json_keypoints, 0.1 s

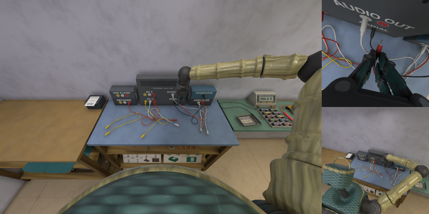R 722 -144 141, 11 0 -99, 0 -100 0, 11. Base. Head 0 46. Camera 131 -1 682, 70 0 -72, 0 -100 0
{"arm": {"points": [709.5, -143.9, 260.0, 722.1, -128.8, 140.6, 722.1, -159.8, 140.7]}, "base": [0.0, 0.0, 0.000], "head": [-0.003, 0.801]}

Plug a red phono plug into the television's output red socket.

{"arm": {"points": [712.8, -143.4, 259.7, 725.3, -133.7, 140.3, 725.3, -153.7, 140.4]}, "base": [0.0, 0.0, -0.001]}
